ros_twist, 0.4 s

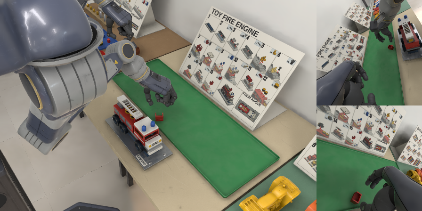R 426 22 88, 0 0 -100, 84 -55 0, 40, tips 14 20 124, 24 74 125, 6 75 125, -10 40 66, -22 39 60. L 439 291 191, 0 0 -100, -47 88 0, 19, tips 16 -23 106, 17 -71 108, 6 -43 74, -10 -40 66, -21 -39 60. Base. Camera -5 -564 748, 43 59 -68, 81 -58 1

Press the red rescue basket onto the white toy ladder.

right_twist: {linear: {x: 0.001, y: 0.000, z: -0.037}, angular: {x: 0.00, y: 0.00, z: 0.00}}
right_gripper: {position: 0.040}
right_thumb: {thumb_x: 0.000, thumb_y: 0.000, thumb_z: 0.000}
right_index: {index_x: 0.000, index_y: 0.000, index_z: 0.000}
right_middle: {middle_x: 0.000, middle_y: 0.000, middle_z: 0.000}
right_ring: {ring_x: 0.000, ring_y: 0.000, ring_z: 0.000}
right_little: {little_x: 0.000, little_y: 0.000, little_z: 0.000}
left_twist: {linear: {x: -0.001, y: -0.001, z: 0.001}, angular: {x: 0.00, y: 0.00, z: 0.00}}
left_gripper: {position: 0.019}
left_thumb: {thumb_x: 0.000, thumb_y: 0.000, thumb_z: 0.000}
left_index: {index_x: 0.000, index_y: 0.000, index_z: 0.000}
left_middle: {middle_x: 0.000, middle_y: 0.000, middle_z: 0.000}
left_ring: {ring_x: 0.000, ring_y: 0.000, ring_z: 0.000}
left_little: {little_x: 0.000, little_y: 0.000, little_z: 0.000}
cmd_vel: {linear: {x: 0.000, y: 0.000}, angular: {z: 0.000}}
